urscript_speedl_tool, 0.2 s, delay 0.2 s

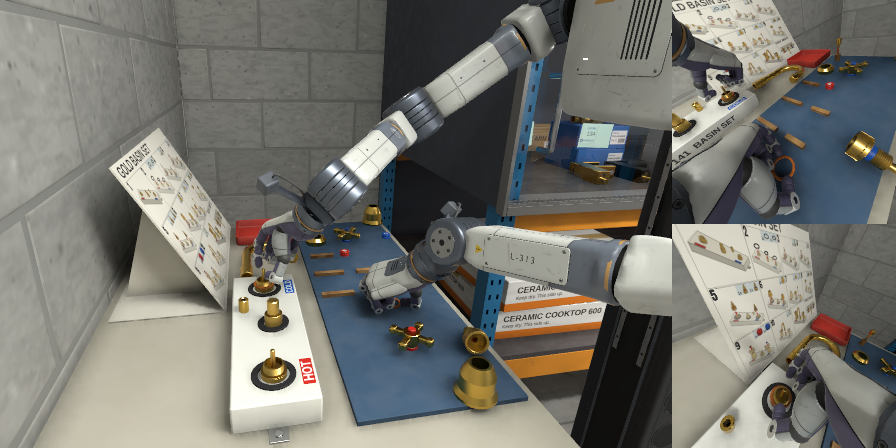R -121 350 676, -34 92 -18, -46 0 89, 24, tips 17 19 107, 17 74 108, 7 43 74, -10 40 66, -22 39 60. L 110 412 689, 12 93 36, 95 0 -31, 18, tips 17 -23 106, 17 -69 108, 7 -44 67, -10 -41 60, -22 -40 54. Base. Camera 416, 1 35 94, 100 -2 0

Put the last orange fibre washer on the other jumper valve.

speedl(in_tool([0.000, 0.000, 0.000, 0.00, 0.00, 0.00]), a=5) # right
rq_move(179) # right
set_thumb([0.007, -0.024, 0.042]) # right
set_index([-0.005, 0.042, 0.048]) # right
set_middle([0.000, 0.000, 0.000]) # right
set_ring([0.000, 0.000, 0.000]) # right
set_little([0.000, 0.000, 0.000]) # right
speedl(in_tool([0.000, 0.000, 0.000, 0.00, 0.00, 0.00]), a=5) # left
rq_move(247) # left
set_thumb([0.000, 0.000, 0.000]) # left
set_index([0.000, 0.000, 0.000]) # left
set_middle([0.000, 0.000, 0.000]) # left
set_ring([0.000, 0.000, 0.000]) # left
set_little([0.000, 0.000, 0.000]) # left
set_base([0.000, 0.000, 0.00])
